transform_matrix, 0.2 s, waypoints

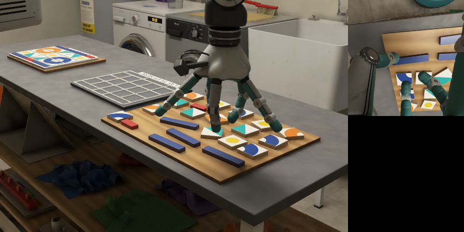R 317 -410 105, 0 0 -100, 97 23 0, 45, tips 0 -31 147, 112 -37 129, 18 24 146, -17 24 146, -112 -37 129. Base. Camera -452 -782 436, 79 49 -36, 53 -85 1
matrix: -0.233 0.973 -0.003 0.317 0.973 0.233 0.001 -0.410 0.002 -0.002 -1.000 0.105; gripper: 0.045; thumb: 0.000 -0.031 0.147; index: 0.112 -0.037 0.129; middle: 0.018 0.024 0.146; ring: -0.017 0.024 0.146; little: -0.112 -0.037 0.129
base: 0.000 0.000 0.000

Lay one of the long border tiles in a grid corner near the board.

matrix: -0.112 0.994 0.005 0.326 0.994 0.112 0.000 -0.409 -0.001 0.005 -1.000 0.091; gripper: 0.046; index: 0.113 -0.036 0.129; middle: 0.018 0.025 0.146; ring: -0.017 0.025 0.146; little: -0.113 -0.036 0.129
